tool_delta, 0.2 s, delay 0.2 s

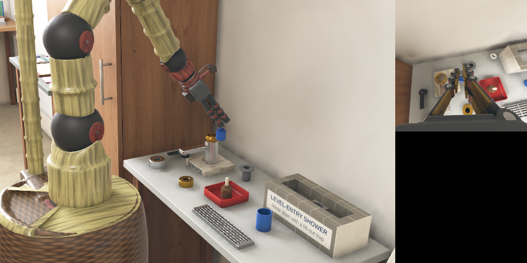R 97 595 1685, 58 78 24, 38 0 -92, 9. Base. Camera 810, 1 36 93, 100 -3 0

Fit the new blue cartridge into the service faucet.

R501423503510502488491 B500500500
